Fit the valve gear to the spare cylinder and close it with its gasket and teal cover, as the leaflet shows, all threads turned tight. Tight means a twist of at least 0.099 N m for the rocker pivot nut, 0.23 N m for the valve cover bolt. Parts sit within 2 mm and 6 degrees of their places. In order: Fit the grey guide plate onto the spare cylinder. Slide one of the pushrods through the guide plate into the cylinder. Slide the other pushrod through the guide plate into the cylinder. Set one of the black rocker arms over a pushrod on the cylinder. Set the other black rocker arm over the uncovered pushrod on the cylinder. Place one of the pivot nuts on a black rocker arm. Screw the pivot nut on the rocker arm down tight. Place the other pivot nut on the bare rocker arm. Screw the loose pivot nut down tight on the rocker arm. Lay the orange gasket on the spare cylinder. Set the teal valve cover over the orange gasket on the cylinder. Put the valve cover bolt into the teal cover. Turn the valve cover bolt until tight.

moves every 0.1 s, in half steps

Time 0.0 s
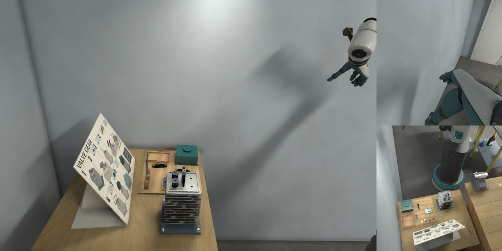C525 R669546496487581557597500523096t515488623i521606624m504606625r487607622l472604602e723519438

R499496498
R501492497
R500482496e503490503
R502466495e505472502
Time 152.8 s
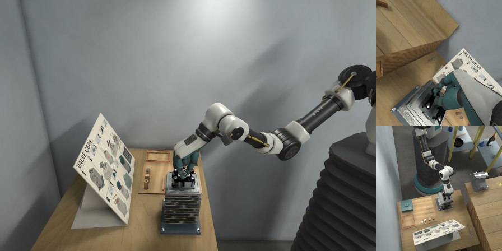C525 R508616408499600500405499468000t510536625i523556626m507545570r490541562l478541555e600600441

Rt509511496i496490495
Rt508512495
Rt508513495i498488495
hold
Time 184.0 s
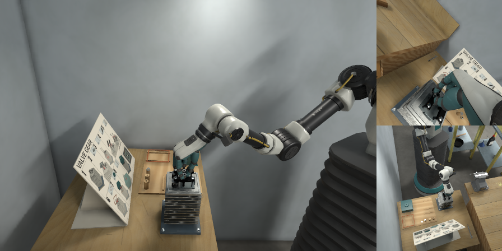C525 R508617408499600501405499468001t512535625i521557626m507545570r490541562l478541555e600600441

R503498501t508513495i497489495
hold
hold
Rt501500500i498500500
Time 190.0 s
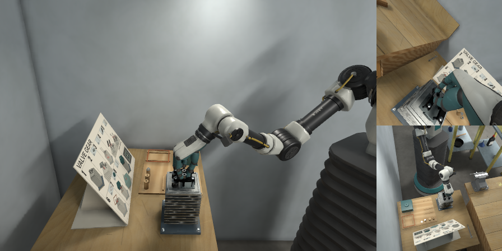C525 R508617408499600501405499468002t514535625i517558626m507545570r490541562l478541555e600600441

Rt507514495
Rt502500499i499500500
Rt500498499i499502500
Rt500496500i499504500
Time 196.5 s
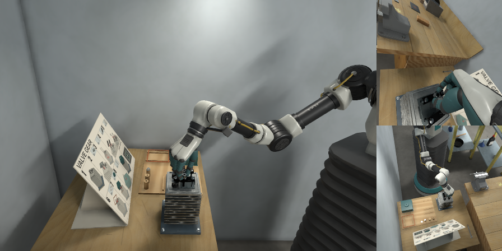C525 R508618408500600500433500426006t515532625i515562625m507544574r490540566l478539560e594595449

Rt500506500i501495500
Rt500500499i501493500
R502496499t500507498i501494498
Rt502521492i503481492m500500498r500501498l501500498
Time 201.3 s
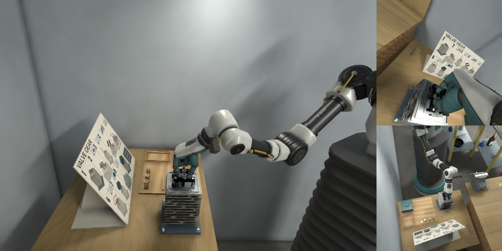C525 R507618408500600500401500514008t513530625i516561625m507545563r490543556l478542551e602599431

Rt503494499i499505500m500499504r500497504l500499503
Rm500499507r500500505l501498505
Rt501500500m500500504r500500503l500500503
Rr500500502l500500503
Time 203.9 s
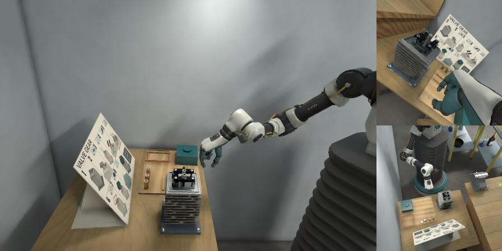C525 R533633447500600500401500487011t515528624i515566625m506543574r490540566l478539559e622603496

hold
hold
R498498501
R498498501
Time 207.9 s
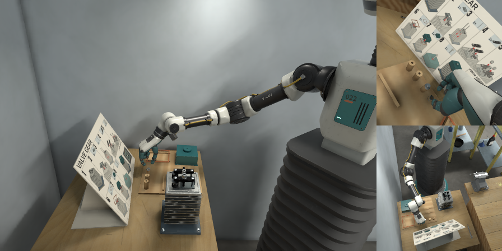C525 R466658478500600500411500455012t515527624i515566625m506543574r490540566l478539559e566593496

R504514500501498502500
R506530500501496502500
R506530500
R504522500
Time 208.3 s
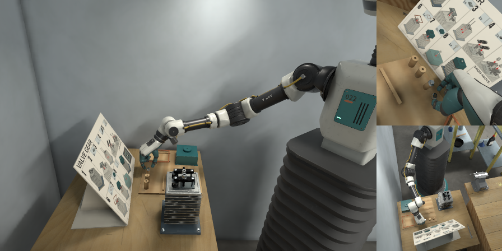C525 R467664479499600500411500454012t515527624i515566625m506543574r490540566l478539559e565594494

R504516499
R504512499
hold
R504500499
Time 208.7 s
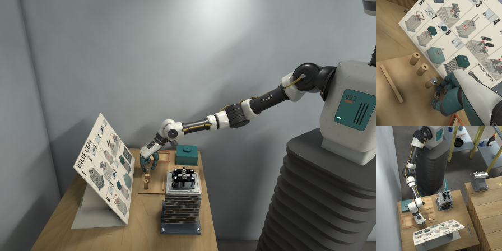C525 R467667479499600500411500454012t515527624i515566625m506543574r490540566l478539559e565595492

hold
Rt500505500i500496500
hold
Ri500495500
Rt500504500i501495500
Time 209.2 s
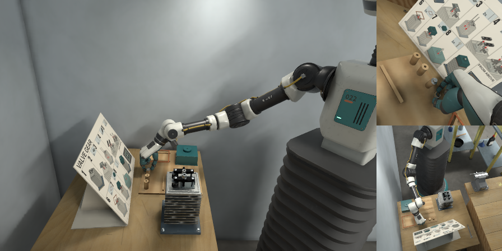C525 R467667479499600500411500454006t515532624i515563625m506543574r490540566l478539559e565595492

Rt500504500i501495500
Rt500504500i501495500
Rt500503499i500496499
Rt501509496i501490496m500500498r500500498l501501498
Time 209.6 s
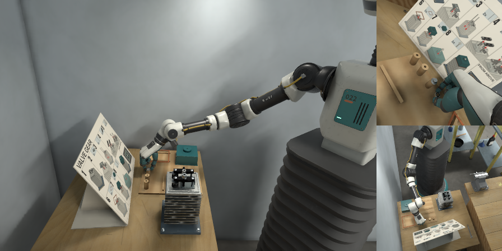C525 R467667478499600500411500454003t515534625i516559626m506543574r490540566l478539559e565595492

Rt501516494i502485494m500500497r500500497
Rt502517494i503485494m500500497r500500497l501500497
Rm500500497r500500497l501500498
Rm500500497r500500497l500500498
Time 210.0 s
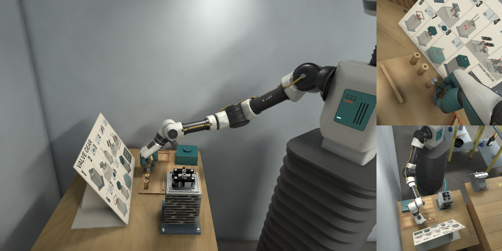C525 R467667479499600500411500454001t515535624i517558625m506543571r490540562l479539556e565595492

Ri502485494m500500497r500500497l500500498
Rm500500497r500500497l500500498
hold
Rm500500497r500501497l500501498
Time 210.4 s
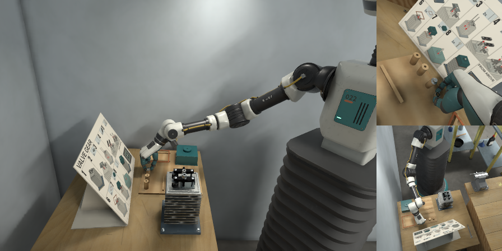C525 R467667479499600500411500454001t515535624i517558625m507544567r490540559l479540554e565595492

hold
R504494499m500500497l500501498
hold
R504494499m500501498r500501499l500501499
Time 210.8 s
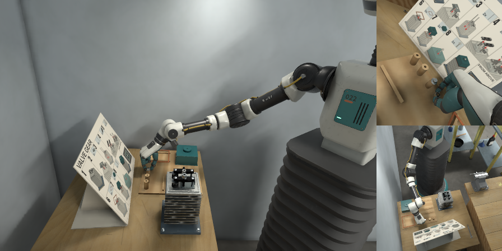C525 R467667478499600500411500454001t515535624i517558625m507544563r490541557l478541551e565595492

hold
hold
R504474499r499502499
R506450493
R515428482
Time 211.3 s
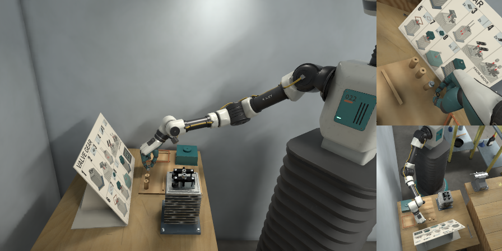C525 R467660478499600500411500454002t515535624i517558625m507545563r490543556l478542551e566594495

R526422467500502500500
R538424447500504500500
R546430434499504498500
R549434426499506498500
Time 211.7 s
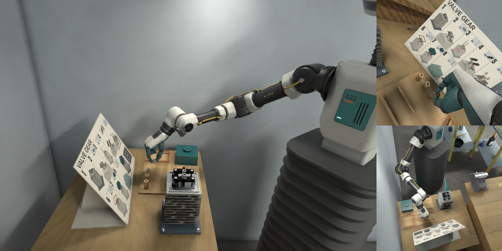C525 R476645466499600501410500456002t515535624i517558625m507545563r489543556l478542551e571589506

R550438423500506500500
R550440423500504500500t504516494
R550438423499504498500
R550438423497506499500
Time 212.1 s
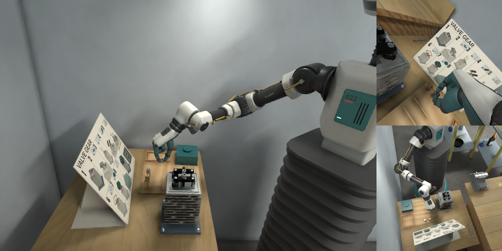C525 R486633450499600501408500460001t517535624i517558625m507545563r489543556l478542551e574589508

R550440423498506501500
R551440425500504500500t501515495
R548440424501504497500
R548438424499504498500
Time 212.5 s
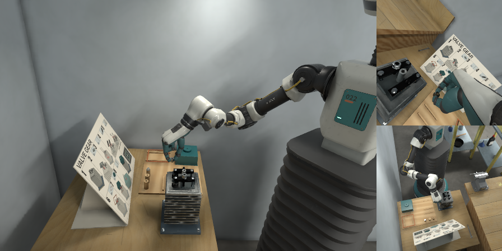C525 R497620435499600500407499463001t517535624i517558625m507545563r489543556l478542551e575599498

R552442421500506500500
R552456421502506499500
R552468423502504499500
R535484451502502499500
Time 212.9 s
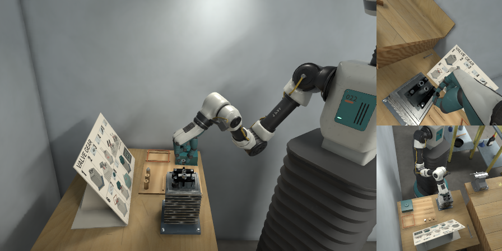C525 R507612419499600500406499467001t517535624i517558625m507545563r489543556l478542551e580614466

R515494482
hold
R499498503
hold
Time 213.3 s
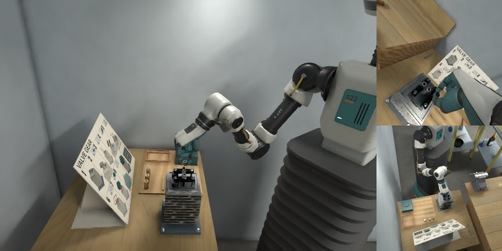C525 R508612419499600501406500467001t517535624i517558625m507545563r489543556l478542551e581615462

R501500497501500502500
R499504498501500504500
R497508499502500506500
R500508500
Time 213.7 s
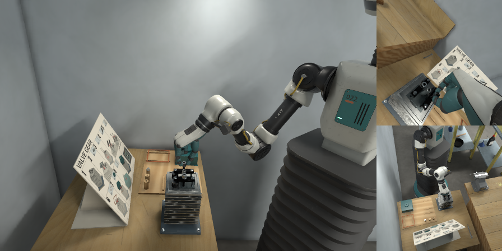C525 R507614419497600502406497467001t517535624i517558625m507545563r489543556l478542551e582615461

R502506499
R502504499
R502502499
R502502499
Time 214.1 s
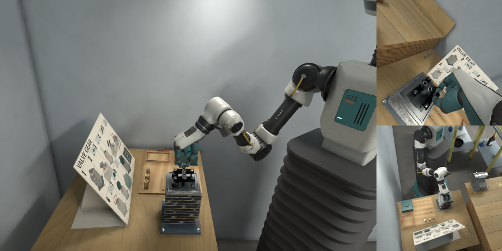C525 R507615419497600502406497467001t517535624i517558625m507545563r489543556l478542551e583616462

R502504499
R502506499
R502504499
hold
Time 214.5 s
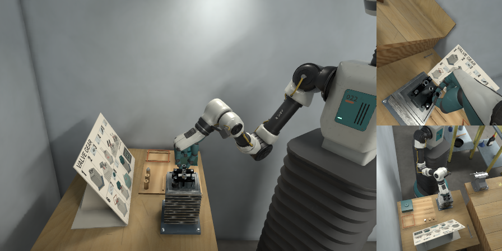C525 R507616419497600501406497467002t517535624i517558625m507545563r489543556l478542551e584616462

R502498499
hold
Rt501511497i502489497m500500501
Rt500500499i500500499m500500502r500499501l500500501
Rt500495500i500505500m500500503r500499502l500499502
Rt497496500i502504500r500499503
Rt493499500i507501500m500500502l501499502
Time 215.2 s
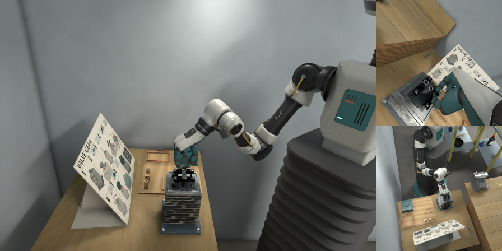C525 R507616419497600502406497467008t516531624i519562625m507545566r490542558l478541553e584616462

Rt489503500i510497500m500500502r500500502l501500502
Rt490505500i509495500
Rt496506500i504494500m500500502r500500501
Rt503509499i497491498r500500501l500500501
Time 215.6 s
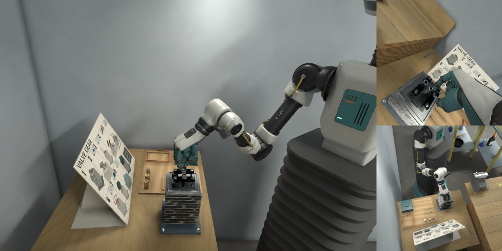C525 R507616419497600502406497467000t506536624i529558626m507544568r490542560l478541555e584616462

Rt509512498i494487496
Rt510508499i494489497
Rt510507499
Rt510507498i495490496r500500501
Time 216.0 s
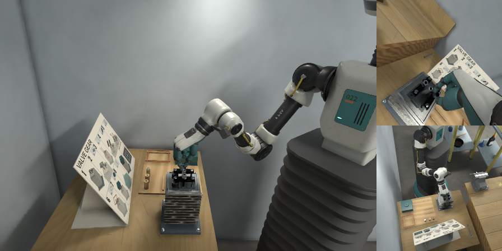C525 R507616419497600502406497467000t509538624i525556626m507545568r490542561l478541555e584616462

Rt510509497m500500501l501500501
Ri496489494
Rt510511496i496489495
Ri496488495
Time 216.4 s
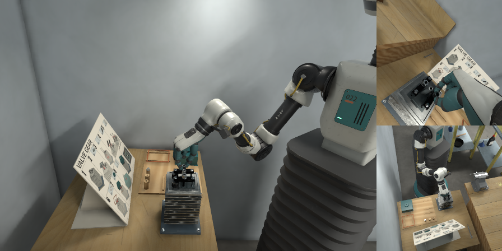C525 R507616419497600502406497467000t513536624i521558626m507545569r490542562l478541556e584616462

Rt509512495i497487495
Rt508513495
Rt505500499i498500499
Rt504498500i499502500
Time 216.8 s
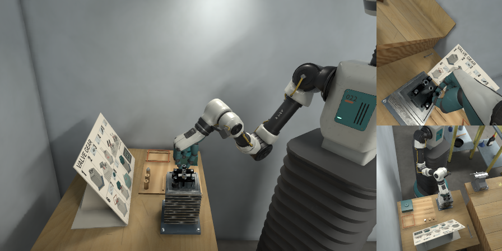C525 R507617419497600502406497467003t518534624i516559625m507545569r490542562l478541556e584616462

Rt503496500i499504500
Rt500497500
Rt494498500i505502500
Rt489501500i510499500
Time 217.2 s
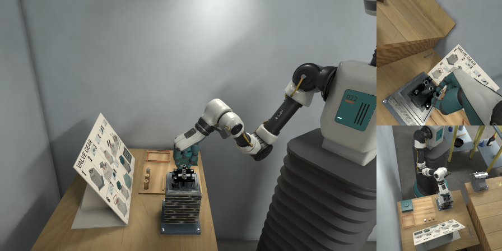C525 R507616419497600502406497467008t516530624i519563626m507545569r490542562l478541556e584616462

Rt487505500i512496500
Rt492506499i507494499
Rt499509499i500492498
Rt507511498i495488497
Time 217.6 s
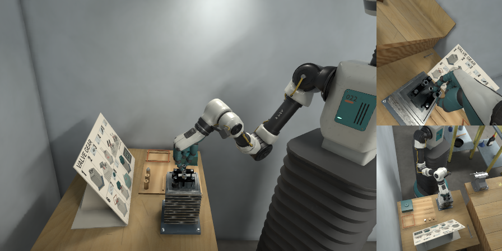C525 R507616419497600502406497467000t507538623i527556625m507545569r490542562l478541556e584616462

Rt509512498i494487496
Rt510507499i495490497
hold
Rt510508498
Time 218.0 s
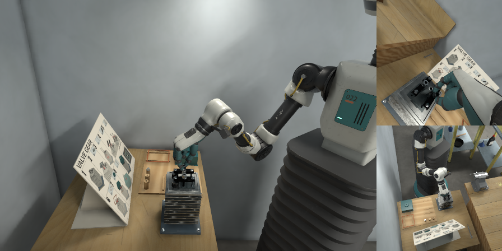C525 R507616419497600502406497467000t509538624i525556626m507545569r490542562l478541556e584616462

Rt510509497i495489495
Rt510510496
Rt510511496i495488495
Rt509512495
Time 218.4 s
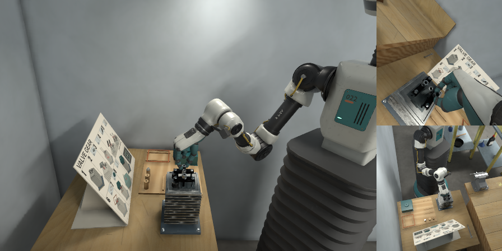C525 R507616419497600502406497467001t513535624i519558626m507545569r490542562l478541556e584616462

hold
Rt507514495
Rt504499500i498501500
Rt504496500i498504500
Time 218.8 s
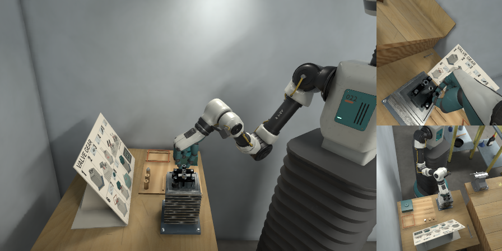C525 R507616419497600502406497467003t518533624i516560626m507545569r490542562l478541556e584616462

Ri499504499
Rt497497499i503503499
Rt491500500i508500500
Rt487503500i511497500
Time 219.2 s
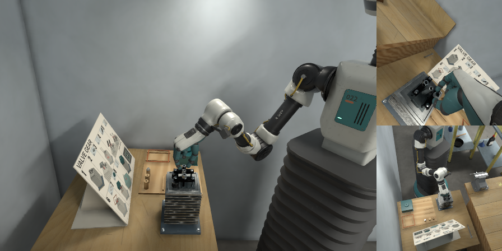C525 R507616419497600502406497467007t513531624i521562625m507545569r490542562l478541556e584616462

Rt489505500i510495500
Rt496507499i503493499
Rt504510499i497490498
Rt509512498i494487496
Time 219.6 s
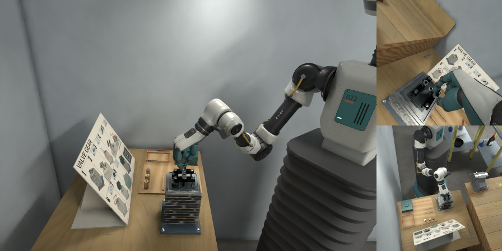C525 R507616419497600502406497467000t507539624i527555625m507545569r490542562l478541556e584616462

Rt510508499i495490497
hold
Rt510507498i496490496
Rt510508497i495490496
